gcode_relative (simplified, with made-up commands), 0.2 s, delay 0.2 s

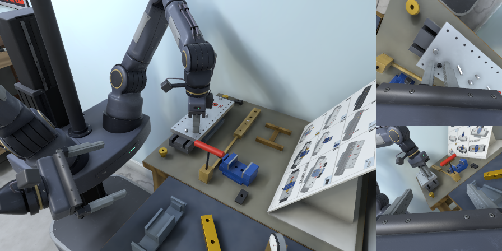R 395 -207 149, 34 93 -17, 83 -38 -40, 110. L 424 110 73, 1 1 -100, -52 86 0, 17. Base. Camera 729 -433 547, -42 68 -60, 84 54 2

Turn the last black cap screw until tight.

T2 G91 G1 X-0.1 Y-0.7 Z-0.4 A-0.3 B-0.1 C24.0 S17.0
